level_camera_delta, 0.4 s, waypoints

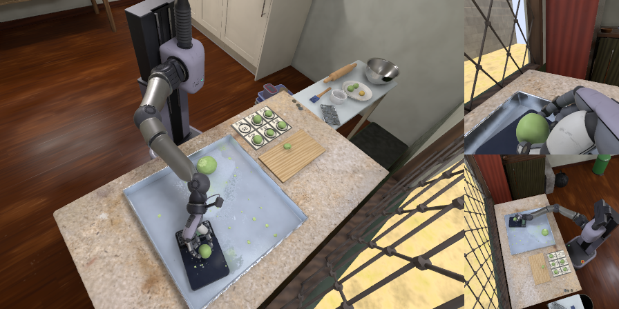R -7 763 185, 53 65 -55, -72 0 -69, 20, tips 13 16 104, 13 61 105, 5 37 59, -8 34 53. Base. Camera 863, 8 81 58, 99 -10 0

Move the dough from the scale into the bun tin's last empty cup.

R502499508500499501496t500503500i500497499m500500500r500500500
